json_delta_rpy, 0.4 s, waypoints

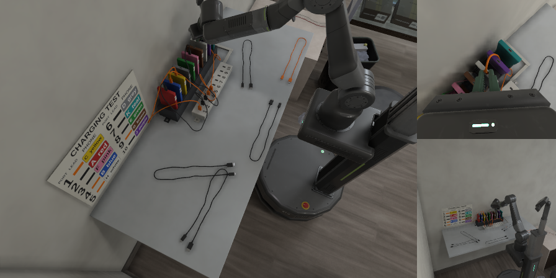R 716 -3 196, 40 -30 -86, -61 -79 0, 9. Base. Camera 289 785 991, 20 -41 -89, -90 -44 0

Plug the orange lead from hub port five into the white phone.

{"arm": {"position": {"x": -0.3, "y": 0.0, "z": -13.2}, "rotation": {"roll": 0.0, "pitch": 0.2, "yaw": 0.0}, "grip": 0.00}, "base": {"forward": 0.2, "left": -0.1, "turn_left": 0.0}}
